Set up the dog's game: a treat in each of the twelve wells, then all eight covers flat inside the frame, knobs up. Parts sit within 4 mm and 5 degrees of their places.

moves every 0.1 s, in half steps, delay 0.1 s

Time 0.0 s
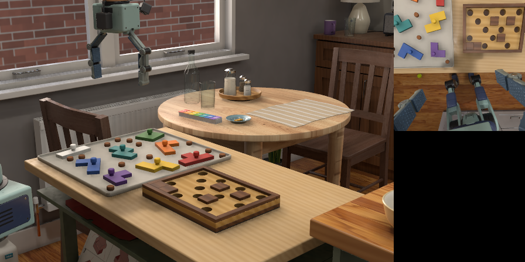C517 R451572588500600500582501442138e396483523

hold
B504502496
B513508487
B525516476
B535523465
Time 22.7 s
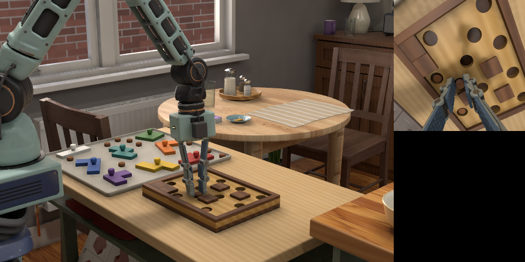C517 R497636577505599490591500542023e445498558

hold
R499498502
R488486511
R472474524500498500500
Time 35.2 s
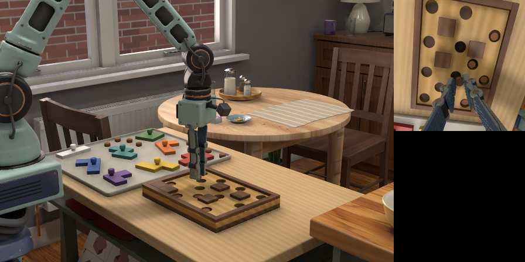C517 R500628584499600500453499411018e438496572

R574500422498538499500
R574506422498536499500
R568510428498534499500
R551514445499526497500
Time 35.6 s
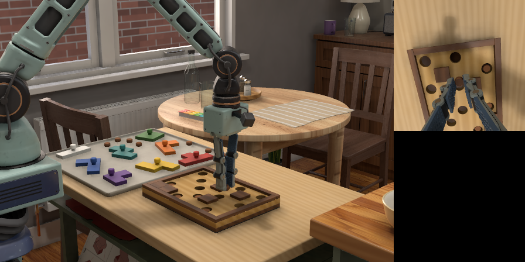C517 R516629567499600500431499428018e448502569

R532514466499516497500
R516508484
R505502496500502500500
hold
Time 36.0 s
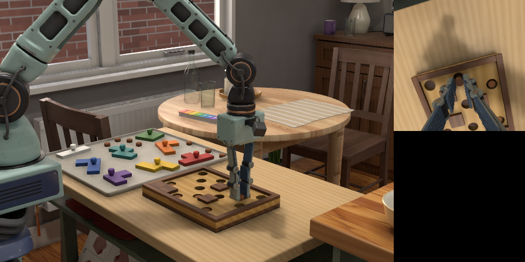C517 R522631560500600500423499436018e454506567

hold
R499512502
R499522502503500499500
R500524500
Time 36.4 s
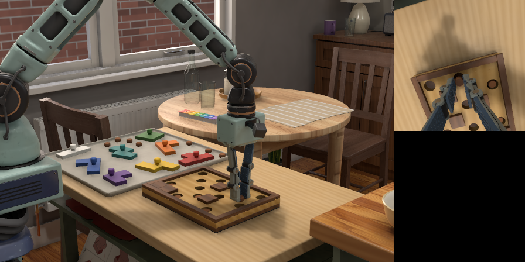C517 R522633560499600500423500436018e454507567

R498518499
R498510499
R500504500500500500510
R501502498500500500507
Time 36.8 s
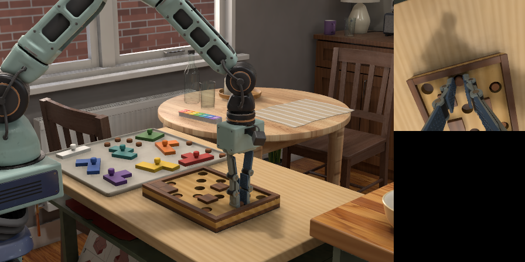C517 R522636560500600501423500436018e456508566

hold
R500500500
hold
hold
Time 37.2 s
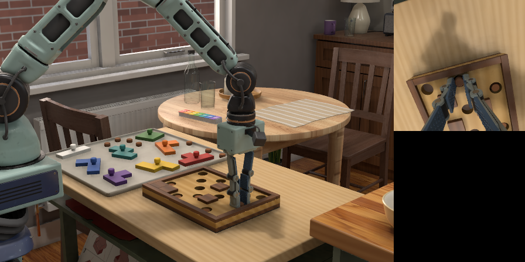C517 R522636560500600501423500436018e456509566

hold
hold
R500498500
R500486500
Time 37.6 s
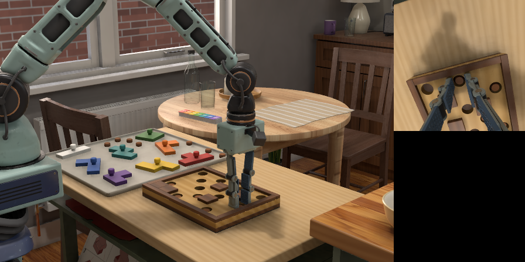C517 R522636560500600501423500436025e456508566

R499474502500498500500
R491470513500494500500
R477474530500490500500
R460484555500482500500
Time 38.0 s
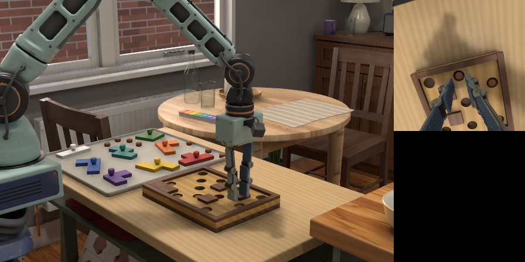C517 R520631562500600501425500434025e454506566

R445494574500474500500
R437500586500472500500
R435500589500470500500
R435500589500470500500
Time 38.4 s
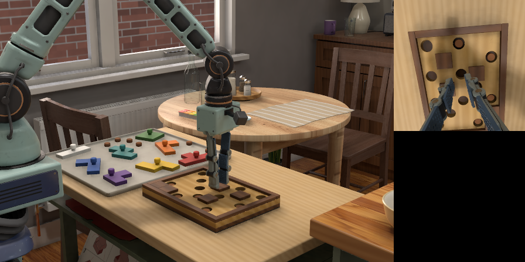C517 R508630579500600501439501421025e445500571

R435500589499470502504
R436500587501470503500
R436500587502470501500
R436500587500470500500
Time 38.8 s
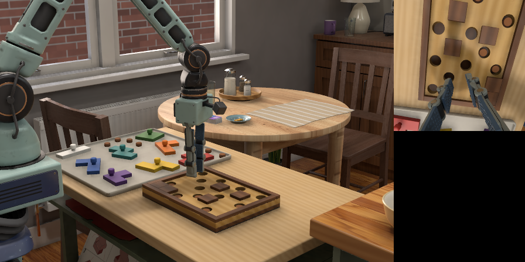C517 R494630598500600501459500409029e437497577

R435500589500470500500
R435500589502470501500
R435498589502470501500
R435500589500470500500
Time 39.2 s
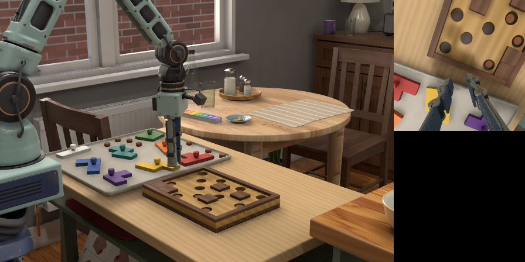C517 R480630617500600501480501402029e431495583

R435500589500470500500
R435500589500470500500
R435500589502470501500
R436500587502470501500e491510530
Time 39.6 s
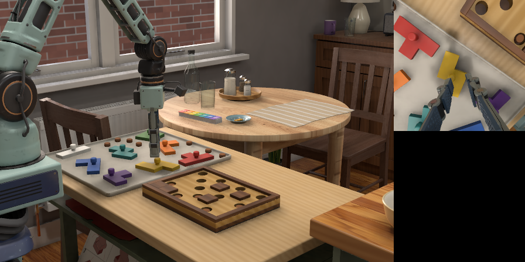C517 R465630637500600500503500400029e425496590

R436500587500470500500e492514533
R436500587500470500500e487518537
R435500589502470501500
R435500589502470501500
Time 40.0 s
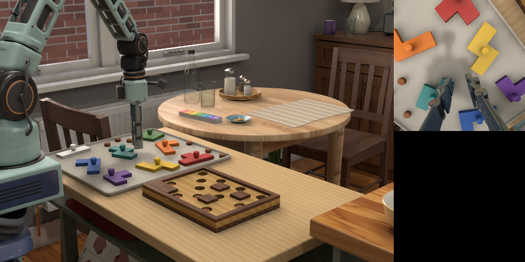C517 R451630656500600500526500403029e423499598

R436502587500470500500
R436502587500470500500
R435504589502470501500
R437514586502470501500
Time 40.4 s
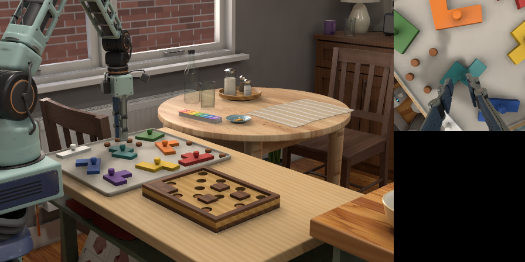C517 R437630675500600499547499412029e419505607

R441524581502472501500
R456528562500480500500
R471522539503486499500
R486512517
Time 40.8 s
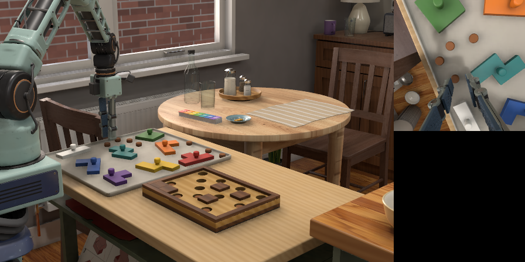C517 R426635690500600499562499422029e416514619

hold
hold
R502500501500500500500
R500500500
